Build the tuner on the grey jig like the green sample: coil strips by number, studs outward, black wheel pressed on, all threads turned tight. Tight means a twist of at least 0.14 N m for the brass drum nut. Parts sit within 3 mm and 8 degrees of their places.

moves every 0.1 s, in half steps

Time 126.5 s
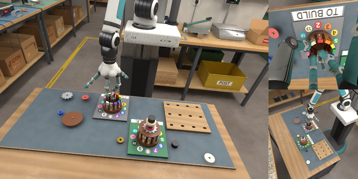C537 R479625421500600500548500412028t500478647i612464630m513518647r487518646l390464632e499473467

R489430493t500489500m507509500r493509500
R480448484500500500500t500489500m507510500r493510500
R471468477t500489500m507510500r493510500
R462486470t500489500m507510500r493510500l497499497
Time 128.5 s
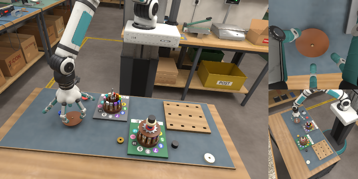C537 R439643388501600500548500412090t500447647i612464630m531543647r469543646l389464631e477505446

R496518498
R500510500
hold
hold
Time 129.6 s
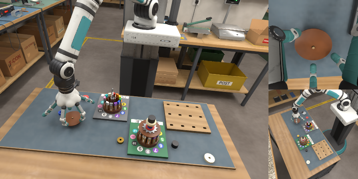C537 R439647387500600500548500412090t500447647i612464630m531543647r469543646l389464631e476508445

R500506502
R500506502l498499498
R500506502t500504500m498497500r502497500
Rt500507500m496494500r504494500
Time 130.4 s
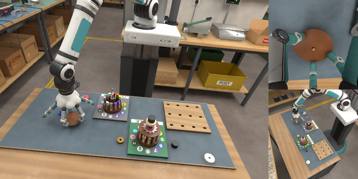C537 R439648387500600500548500412072t500457647i612464630m526535647r473536647l387463629e476509444

Rt500518493i494502505m490487495r510487495l505502504
Rt500522492m488484494r513483494l508503507
Ri494502505l508502506
Ri494502505l505501504
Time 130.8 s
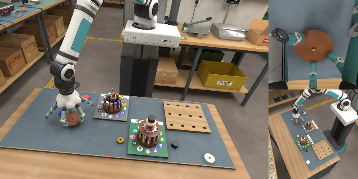C537 R439648387500600500548500412072t500457646i606466635m526536647r473537647l397467638e476509444

Ri494502505l502501502
Ri494502504
hold
R502488502
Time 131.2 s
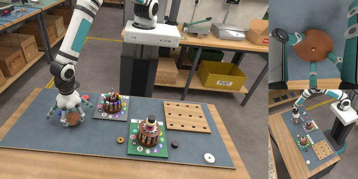C537 R439648387500600500548500412072t500457646i599468640m526536647r473537647l399468640e476509444

R502468504i496501502l501500501
R509444507i495501503
R520426514i494502503
R541414524
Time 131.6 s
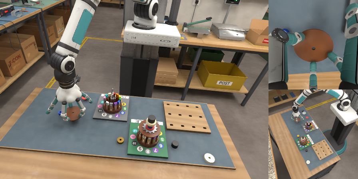C537 R441638388500600500548500412072t500457646i594469643m527535647r473536647l401468641e478501448

R565408537
R584410547i496501502
R594416552
R597430556
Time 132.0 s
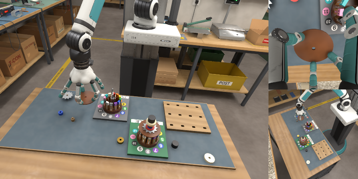C537 R457620397500600499548500412072t500457646i590471645m527535647r474536647l402468641e490482459

R597448556
R592470552
R586490549
R569504539
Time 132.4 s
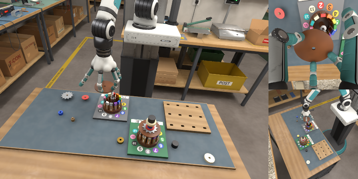C537 R477613408499600499548500412072t500457646i589471645m527535647r474536647l402468641e502471469

R547512527
R524514517
R509512509
R500508504
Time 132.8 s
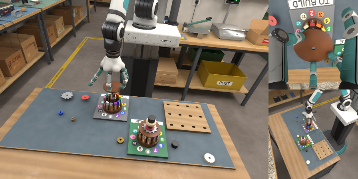C537 R484616412500600500548500412072t500457646i589471645m527535647r474536647l402468641e504471469

hold
hold
hold
R500498500
R498500498
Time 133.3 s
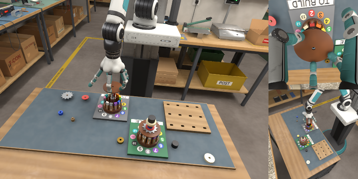C537 R484616412500600500548500412072t500457646i589471645m527535647r474536647l402468641e504471469

R498504498
R498504500
R500504502
R500506502
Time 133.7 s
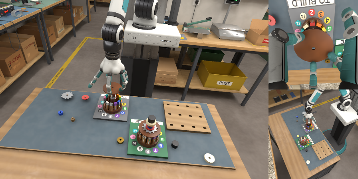C537 R483617411500600500548500412072t500457646i589471645m527535647r474536647l402468641e503472468

R498508502
R498508502
R500508502
R500510502
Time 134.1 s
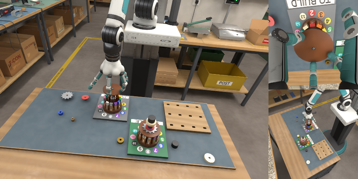C537 R483619411500600500548500412072t500457646i589471645m527535647r474536647l402468641e503473466

R498510502
R498508502
R500508502
R500510502
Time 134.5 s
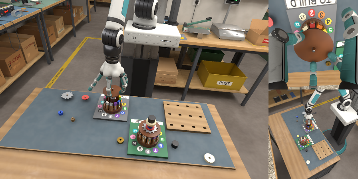C537 R483622411500600500548500412072t500457646i589471645m527535647r474536647l402468641e502474465

R500510502
R498510502
R498508502
R500508502
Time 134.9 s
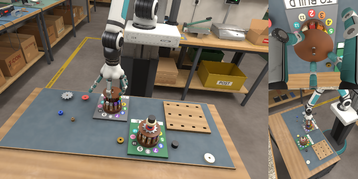C537 R483624411500600500548500412072t500457646i589471645m527535647r474536647l402468641e502475463

R500510502
R500510502
R498510500
R498508500
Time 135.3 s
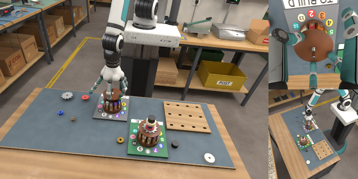C537 R483626411500600500548500412072t500457646i589471645m527535647r474536647l402468641e501477461

R500508502
R500510502
R500510502
R498510502
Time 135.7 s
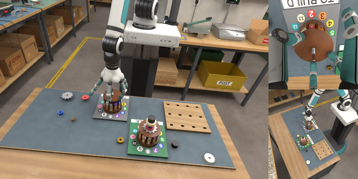C537 R483629411500600500548500412071t500457646i589471645m527535647r474536647l402468641e500478459

R498510502
R500510502
R500508502
R500508502
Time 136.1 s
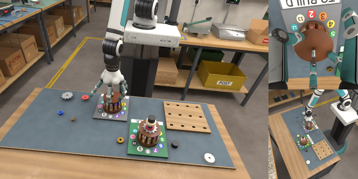C537 R483631411500600500548500412071t500457646i589471645m527535647r474536647l402468641e500479458

R500508502t500518494i503499498m489487495r510486495l497499498
R500506502t500506498i513496493m495496498r504495498l496499497
R500498502t500494500i517494489m502505500r497504500l490497493
Rt500490500i517495488m504508500r495507500
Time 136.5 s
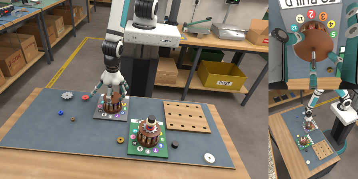C537 R483632411500600500548500412072t500457646i599468640m527535646r474536646l399468640e500480457

Rt500488500i514496489m505509500r494508500
Rt500493500i509497493m503505500r496505500
R498498502t500498500r499502500l496499497
Rl496499497
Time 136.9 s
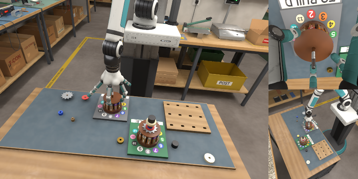C537 R483632411500600500548500412090t500446646i613463629m531543646r469543646l393466635e500480457

Rl496499497
Rl496498496
hold
Rl497499497
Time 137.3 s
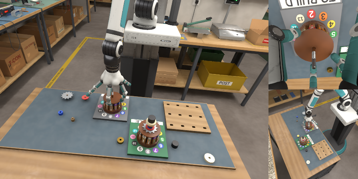C537 R483632411500600500548500412090t500447646i613463629m531543646r469543646l389464631e500480457

hold
hold
R498470502t500502500m499498500r501498500
R496440502t500506500m496495500r503495500
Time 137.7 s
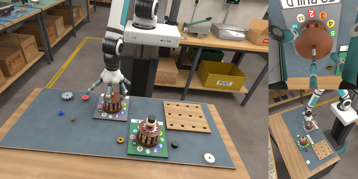C537 R483630411500600500548500412090t500447646i613463629m531543646r469543646l387464629e500479459

R487416508500498500500t500509500m494492500r505492500
R471412511500496500500t500511500m494492500r506491500
R445430514500494500500t500505499m497496499r503496499l501500501
R424462519502492500500t500499500m500499500r501500500l500499500
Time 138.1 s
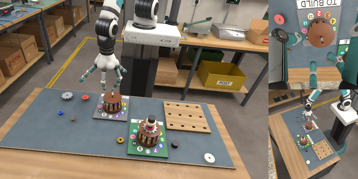C537 R477613413500600499550499414069t500458646i613463629m525535646r474535646l387464629e502470471

R408498524502490500500t500501500m499498500r501499500
R398522527500490500500t500504500m498497500r502497500l501500501
R396544528500490500500t500513497i497501503m493491497r507490497l503501503
R394558528500488502500t500500501i500500499m499499500r501499500l500501500
